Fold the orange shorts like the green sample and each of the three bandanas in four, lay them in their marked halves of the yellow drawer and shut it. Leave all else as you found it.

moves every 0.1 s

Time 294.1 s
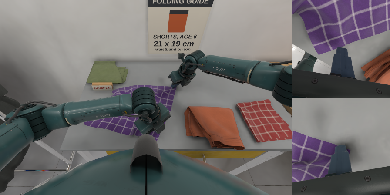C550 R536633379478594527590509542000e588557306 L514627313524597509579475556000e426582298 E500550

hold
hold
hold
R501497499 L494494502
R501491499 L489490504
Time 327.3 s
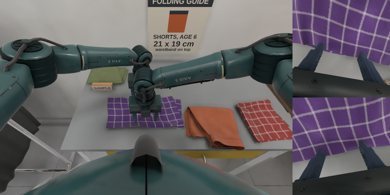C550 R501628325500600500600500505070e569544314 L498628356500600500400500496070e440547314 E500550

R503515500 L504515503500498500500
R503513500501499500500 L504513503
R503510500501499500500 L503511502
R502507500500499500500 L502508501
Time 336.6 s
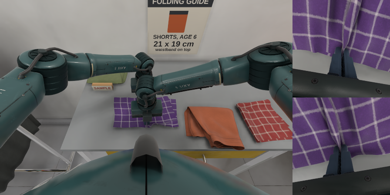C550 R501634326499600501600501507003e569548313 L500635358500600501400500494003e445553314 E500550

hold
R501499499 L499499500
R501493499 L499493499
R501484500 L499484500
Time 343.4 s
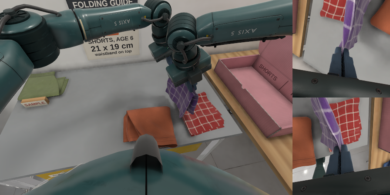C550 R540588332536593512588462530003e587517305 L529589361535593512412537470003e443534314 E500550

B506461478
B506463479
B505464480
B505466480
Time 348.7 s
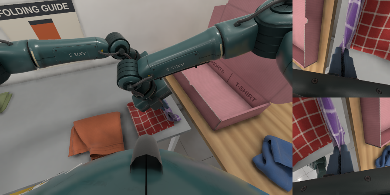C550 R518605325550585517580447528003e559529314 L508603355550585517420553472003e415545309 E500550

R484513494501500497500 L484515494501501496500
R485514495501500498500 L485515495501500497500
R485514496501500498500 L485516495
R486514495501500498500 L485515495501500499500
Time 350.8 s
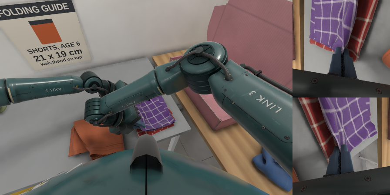C550 R498627318558579520574438526003e532547309 L488628348558579519425561475003e398558296 E500550

hold
L500500500
hold
R500500500500500500515 L499500500500500500515
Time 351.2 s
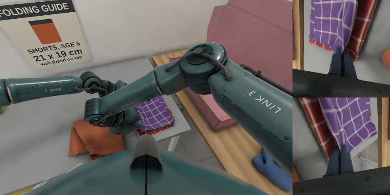C550 R498627318558579520574438526003e532547309 L488628348558579519425561475004e398558296 E500550

hold
L500500500
hold
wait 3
R496500498 L496500499
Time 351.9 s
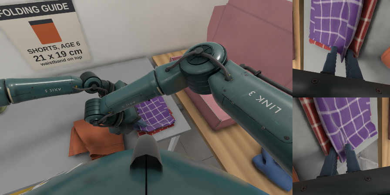C550 R498627318558579520574438526018e532547309 L488628348558579519425561475018e398558296 E500550

R493500496 L492500498
R488499494 L486499496
R485498493 L483499495
R483497492 L481497495
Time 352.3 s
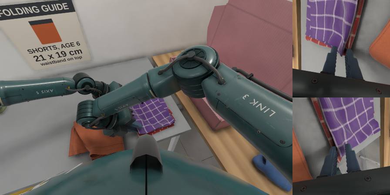C550 R493627315558579520574438526018e528548307 L481628346558579519425561474018e394557293 E500550

R482495490 L481495495
R483491491e493508495 L481491495
R485487492500500501500e499514497 L482487495
R492485495499501504500e508506503 L484485495499502503500
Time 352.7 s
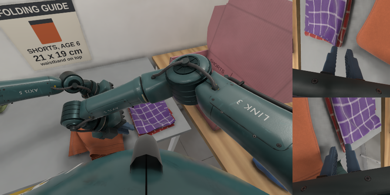C550 R486622312557580519575440526018e524551305 L473623344558579519425561475018e388555287 E500550

R498483498498502508500e517494509 L486485495498504507500
R501482501497502510500 L488484494498505509500
R502481502496502511500 L489482494498506509500
R503479503497502511500 L490482494498506509500
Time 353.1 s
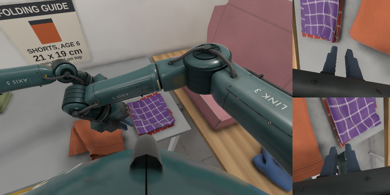C550 R486615312547587515583451526018e533547309 L469617342550585514417552479018e386549287 E500550

R505480503497502510500e524484509 L492483495497505508500
R505484503498501508500e520481507 L495486496498504507500
R504488503498501505500e513485504 L497490497499503505500
R502494502499501502500e507493502
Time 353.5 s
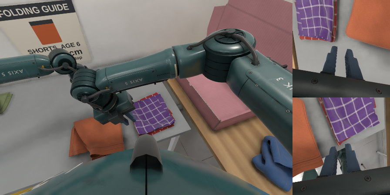C550 R488609313537592511589462526018e541542312 L466612340542590509411543483018e386545288 E500550

L500498500
hold
hold
E498500
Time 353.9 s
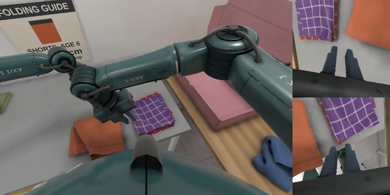C550 R488608313536593511589462525018e541540313 L466610340542591509411542483018e386544288 E500550

E485498
E461493
E429487
E397481
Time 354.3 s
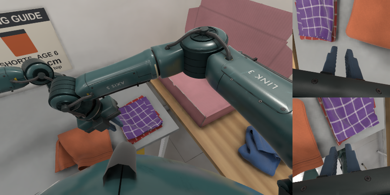C548 R473608309534593517583462541018e526541318 L447611331539591516416542467018e378545266 E490548

E371476
E352472
E343470
E344470
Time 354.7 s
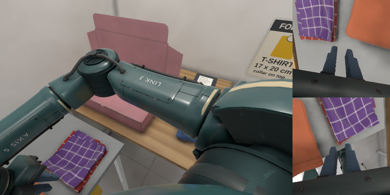C541 R433611277517593534544462582018e471543315 L399613279523591536451542424018e381547186 E454541

E355473
E376477
E404482
E439489
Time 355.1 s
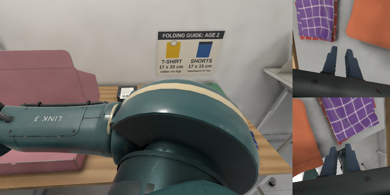C536 R419612236498593538497462593018e433545288 L388615221502591542495542410018e419549131 E424536

hold
hold
hold
hold
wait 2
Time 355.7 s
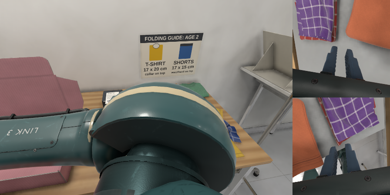C535 R419613230496593538491462592018e429545283 L389615213499591542501542409018e426550125 E420535

R501500505499501500522 L501499498499503500522
R502499510498503500500 L502498497499506501500
R503498515497506501500 L504497496498510502500
R503498519497508501500 L506497495497513503500
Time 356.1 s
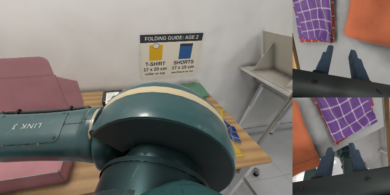C535 R420612234497594535495465593036e429545288 L390615212501591541493541409038e426549125 E420535

R504497523497509501500 L506497493497516504500
R504497525497509501500 L506496493497517504500e501494498
R504497526496510501500 L506496492497517504500e501493498
R505498526496510501500 L507496492496517503500
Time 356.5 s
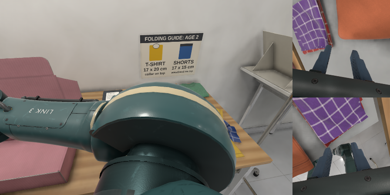C535 R421611243499595532507469595040e430544301 L392613209504593537472537411040e427547124 E420535

R505498526497510501500 L507497492496518503500
R504497525497510501500 L506496493497518504500
R504497525496510501500 L507496493497517504500
R505497525496509502500 L507496493497517504500
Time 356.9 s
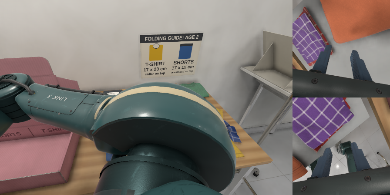C535 R423610255502597525523475594040e434544314 L395612206509595530446530422040e427546124 E420535

R505497526497509502500 L507496493496517504500
R504497526497510501500 L506496492496517504500
R504497526496510501500 L506496493497517503500
R504497525496509501500 L507497493497517503500
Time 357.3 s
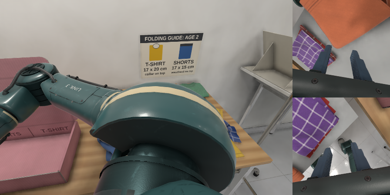C535 R425609266503598520537481591040e441543328 L398610202510597523426522437040e427545123 E420535

R504497525497509501500 L507497492496517504500
R504497525497510501500 L507496492496517504500
R505498526496510501500 L507496492496518504500
R505498526496510502500 L507496493497518503500
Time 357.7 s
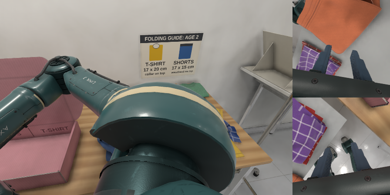C535 R426608275503599515548486586040e450543340 L401608199509598516412516454040e428544123 E420535

R504497526496510502500e514500515 L506496493497517503500e501493498
R504497525497509501500 L506496492497517504500
R505497526496509501500 L507496492496517504500
R505497526496510502500 L507497493496517504500
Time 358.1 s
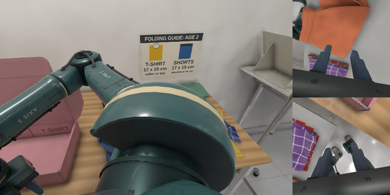C535 R428607286503600509560491579040e461543350 L403607196507599510403509478040e429542122 E420535

R504497526496510502500 L507497493497517504500
R504497525497509501500 L506496493497517503500
R504497524497509501500 L506496493497516503500
R504498522497508501500 L505497493497514503500
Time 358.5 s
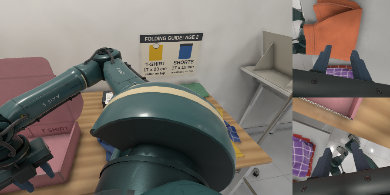C535 R430605298501600503572497569040e474543357 L406605193503600503400503506040e430541120 E420535

R503499517497506501500 L505498495497511503500
R502499512498505500500 L504498497498508502500
R501499506 L502499498499505501500
L500500499
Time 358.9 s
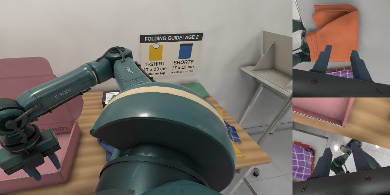C535 R431605304501600499577500564040e481543360 L408604191500600500402500518040e431540119 E420535

hold
hold
E501500
E514502
E539506
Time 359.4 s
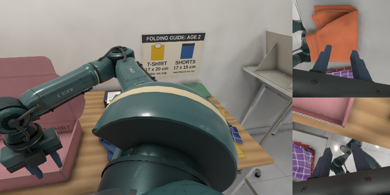C535 R433604306501600499579500562040e484543360 L407604194500600500402500521040e428540122 E422535

E571511
E603517
E630521
E648524
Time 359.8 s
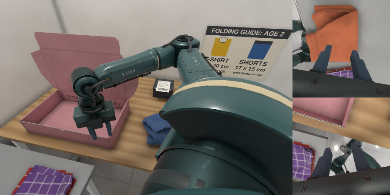C539 R472603328500600499597500522040e541542356 L401603238500600500420500561040e389539163 E447539

E657525
E656525
E645524
E624520
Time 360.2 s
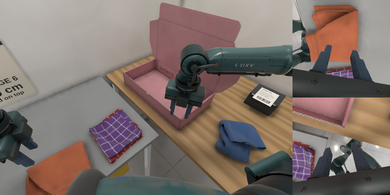C545 R538601327500600499591500459040e610539307 L426601298500600500474500596040e372537246 E484545

E596516
E561510
hold
hold
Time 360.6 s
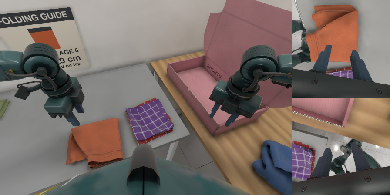C548 R562600314500600499577500436040e626539276 L447600317500600500500500600040e381536281 E500548

hold
hold
hold
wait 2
B494500500
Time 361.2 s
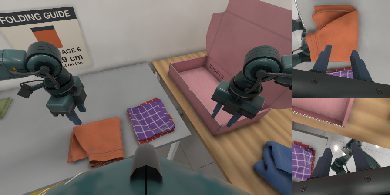C548 R563600314500600499576500435040e626539275 L448600317500600500501500600040e381536282 E500548

B480500500
B464500500
R500498497501500500500 B455500500
B457500500
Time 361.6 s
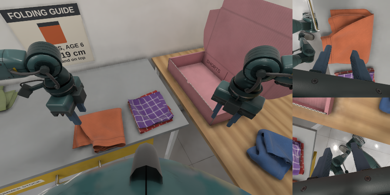C548 R563600314500600500576500435040e627539278 L448600317500600500501500600040e381536285 E500548

B470500500
B487500500
B499498496
B501494488
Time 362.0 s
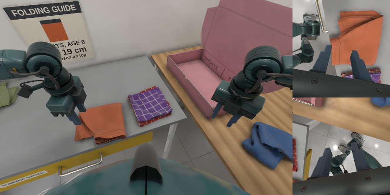C548 R563600314500600500576500435040e626539275 L448600317500600500501500600040e381536281 E500548

R501501500 B497490478
B493486470
B491483462
B490480455
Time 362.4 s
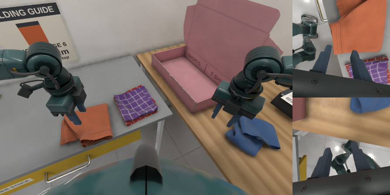C548 R563600314500600500576500435040e625539277 L448600317500600500501500600040e379536280 E500548

B488477448
B486473441
B485470435
B484468430
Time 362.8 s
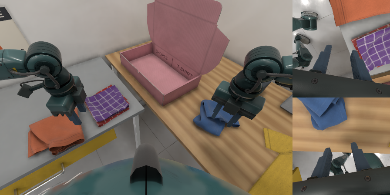C548 R563600314500600500576500435040e624539278 L448600317500600500501500600040e378536279 E500548

B483467426
B482466422
B481465419
B480463417
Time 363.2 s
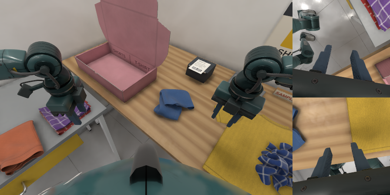C548 R563600314500600500576500435040e623539279 L448600317500600500501500600040e378536279 E500548

B480463416
B480463416
B481463417
B481464418
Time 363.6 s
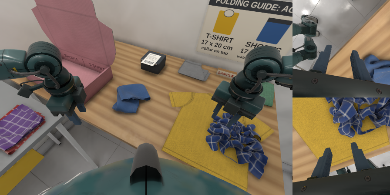C548 R563600314500600500576500435040e623539279 L448600317500600500501500600040e378536279 E500548

B481465420
B482466423
B484468428
B485470433
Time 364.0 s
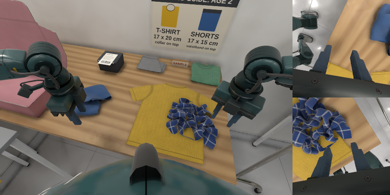C548 R563600314499600500576500435040e624539278 L448600317500600500501500600040e378536279 E500548

B486472439
B488475445
B490478452
B491482459
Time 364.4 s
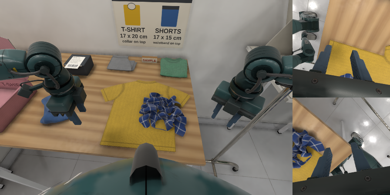C548 R563600314499600500576500435040e625539277 L448600317500600500501500600040e379536280 E500548

B493485466
B495489475
B497492483
B498496492
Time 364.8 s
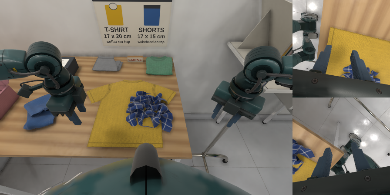C548 R563600314499600500576500435040e626539275 L448600317500600500501500600040e381536282 E500548

hold
hold
hold
hold
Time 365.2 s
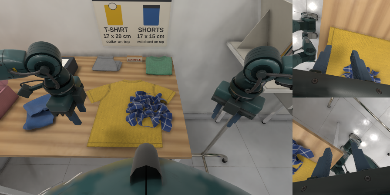C548 R563600314500600500576500435040e627539274 L448600317500600500501500600040e381536282 E500548

hold
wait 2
E490492
E467475
E434451
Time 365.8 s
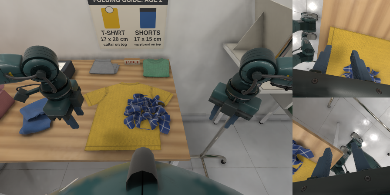C546 R559601316500600500579500438040e625539279 L444600314500600500497500600040e379536277 E498546

E401427
E374408
E358395
E354392
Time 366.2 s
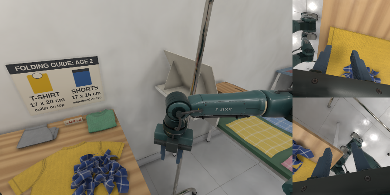C526 R514608330500600499598500481040e589546327 L412607276500600500452500587040e372544213 E470526

E362398
E382413
E413436
E449462
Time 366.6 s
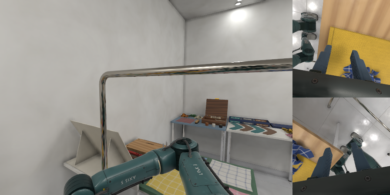C505 R465616324500600499595500530040e532554357 L400615228500600500416500554040e395552153 E442505

hold
hold
hold
hold
